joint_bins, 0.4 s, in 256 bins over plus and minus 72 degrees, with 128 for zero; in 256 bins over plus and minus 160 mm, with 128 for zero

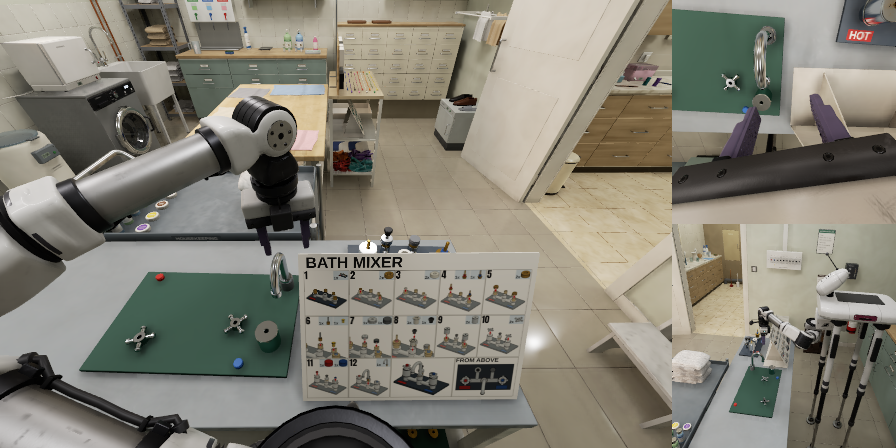R joints -82 110 69 122 63 95 -61, 597 92 1108, 3 0 -100, 26 -97 1, 60. Torso joints 663. Base. Camera 254 0 1462, 75 0 -66, 0 -100 0

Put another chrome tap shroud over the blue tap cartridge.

104 123 132 145 132 122 108 139 128 128 128 128
